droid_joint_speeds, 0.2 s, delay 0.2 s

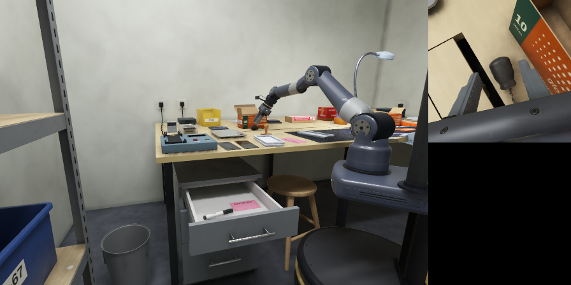R joints 39 59 40 -152 -61 -80, 664 -374 320, 54 9 -84, 46 -86 21, 53. Torso joints 307. Camera 177 1036 505, 49 -84 -22, -87 -50 -1

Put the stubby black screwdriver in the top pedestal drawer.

[0.00, 0.09, -0.01, 0.02, 0.07, -0.05, 0.52, 0.000]
